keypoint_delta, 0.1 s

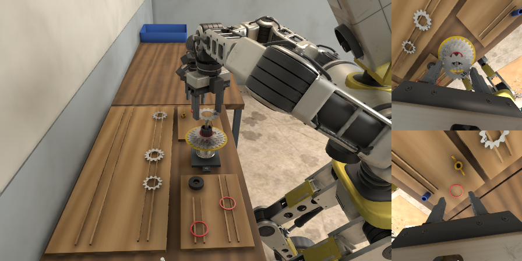R 6 484 930, 0 100 0, -89 0 46, 55. L 38 381 652, 0 100 0, 84 0 54, 66. Base. Camera 554, 1 57 82, 100 -1 0

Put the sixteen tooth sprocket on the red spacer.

R500500500 L498506498495500498511502508 B500500500
